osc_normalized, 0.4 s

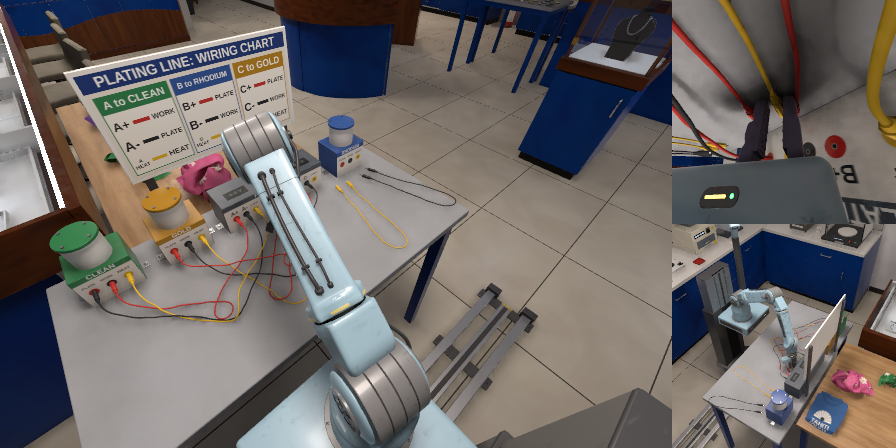R 646 -195 17, 21 -17 -96, 62 78 -1, 17. Base. Camera 1 132 713, 52 -45 -73, -65 -76 0

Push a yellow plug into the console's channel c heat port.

[0.002, -0.002, 0.001, 0.000, 0.000, 0.000, 1.00, 0.000, 0.000, 0.000]
